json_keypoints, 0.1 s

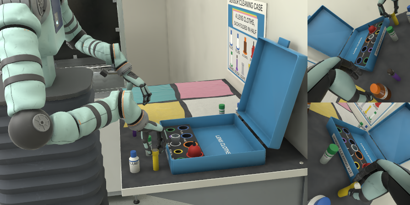R 317 -163 68, 1 0 -100, 92 40 1, 15, tips 13 25 105, 17 51 105, 3 53 106. L 297 148 118, 1 0 -100, -86 52 0, 41, tips 13 -13 105, 18 -66 106, 3 -67 106. Base. Camera 224 -1177 591, 9 94 -34, 99 -12 -7
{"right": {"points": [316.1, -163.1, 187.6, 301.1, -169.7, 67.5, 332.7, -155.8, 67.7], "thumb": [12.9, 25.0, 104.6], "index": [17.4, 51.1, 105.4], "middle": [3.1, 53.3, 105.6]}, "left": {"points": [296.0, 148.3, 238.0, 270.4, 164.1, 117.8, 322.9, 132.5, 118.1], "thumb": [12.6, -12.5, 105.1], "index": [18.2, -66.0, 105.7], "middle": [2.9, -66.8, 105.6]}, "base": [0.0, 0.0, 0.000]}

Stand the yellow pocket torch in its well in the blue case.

{"right": {"points": [315.9, -162.6, 197.2, 307.4, -166.1, 77.2, 325.8, -158.0, 77.3], "thumb": [13.9, 36.7, 101.4], "index": [16.9, 44.6, 103.1], "middle": [3.5, 49.2, 103.4]}, "left": {"points": [296.1, 148.3, 237.9, 270.6, 164.0, 117.8, 322.8, 132.6, 118.1], "thumb": [12.7, -11.8, 105.1], "index": [18.1, -66.0, 105.7], "middle": [3.0, -66.1, 105.5]}, "base": [0.1, 0.0, 0.000]}
